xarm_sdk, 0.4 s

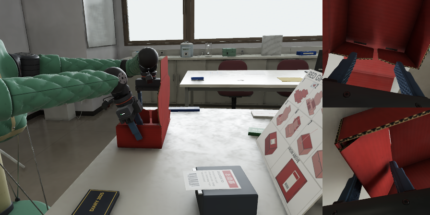R 793 78 813, 30 23 -93, -24 96 16, 50. L 732 294 847, 0 0 -100, -97 -23 0, 71. Base. Camera 1191 -664 1142, -37 89 -28, 92 38 -3
right.set_servo_cartesian([792.7, 77.8, 813.3, 170.4, 19.8, -169.2])
right.set_gripper_position(386)
left.set_servo_cartesian([732.2, 294.1, 847.2, 179.9, -0.1, -76.5])
left.set_gripper_position(549)
base.move(0.0, 0.0, 0.0)

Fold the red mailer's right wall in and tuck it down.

right.set_servo_cartesian([796.4, 65.1, 794.4, 179.6, 20.0, -165.9])
right.set_gripper_position(112)
left.set_servo_cartesian([732.2, 293.8, 835.4, 180.0, 0.0, -76.6])
left.set_gripper_position(558)
